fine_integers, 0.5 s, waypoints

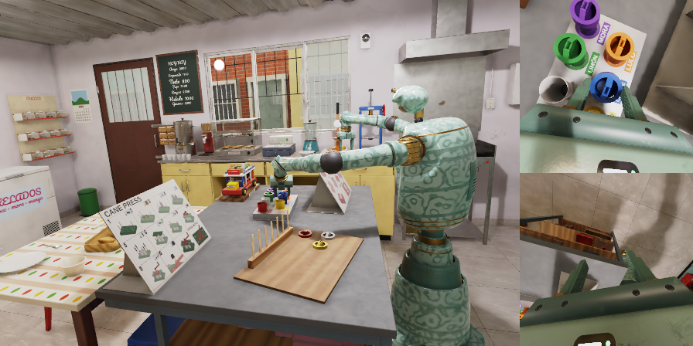R 592 -392 1077, 0 0 -100, -62 -78 0, 69. L 646 314 952, 29 -45 -84, -85 -53 -1, 54. Base. Camera -239 1610 1413, 61 -77 -21, -79 -61 -7
59225,-39163,107722,-29620,10380,58,6942,64564,31380,95183,24295,-13590,7182,5351,0,0,0

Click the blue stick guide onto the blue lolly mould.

59240,-39151,107728,-29603,10419,0,6942,65014,30465,94783,25876,-14556,4315,4193,2,-1,-1
